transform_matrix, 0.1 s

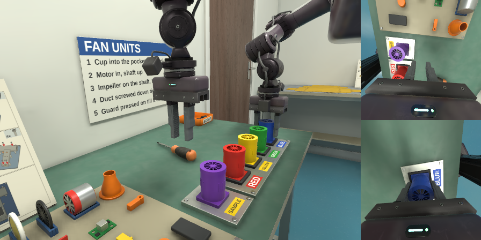R 285 -94 47, 0 0 -100, -100 9 0, 51. L 371 281 136, 0 0 -100, 100 0 0, 26. Base. Camera 115 636 281, 57 -78 -25, -81 -58 -4
right matrix: -0.092 -0.996 -0.001 0.285 -0.996 0.092 0.002 -0.094 -0.002 0.001 -1.000 0.047; gripper: 0.051
left matrix: 0.003 1.000 -0.001 0.371 1.000 -0.003 -0.001 0.281 -0.001 -0.001 -1.000 0.136; gripper: 0.026
base: 0.000 0.000 0.000

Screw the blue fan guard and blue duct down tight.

right matrix: -0.569 -0.822 0.000 0.286 -0.822 0.569 0.001 -0.095 -0.001 0.001 -1.000 0.047; gripper: 0.045
